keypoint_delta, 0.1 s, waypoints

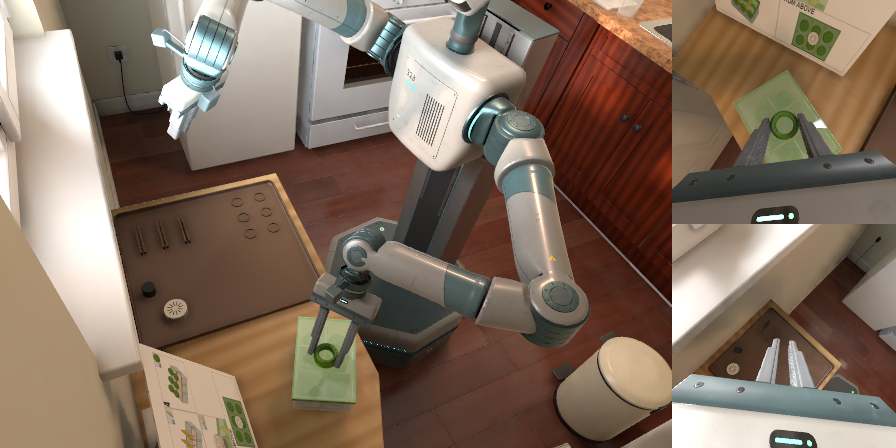R -253 677 814, -37 90 22, 50 -1 86, 17. L 84 955 466, -19 90 -39, -90 0 43, 51. Base. Camera 1041, 8 75 65, 99 -11 0

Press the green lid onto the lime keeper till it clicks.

R499501499500500500500500500 L501515500509501496491501505 B500500500
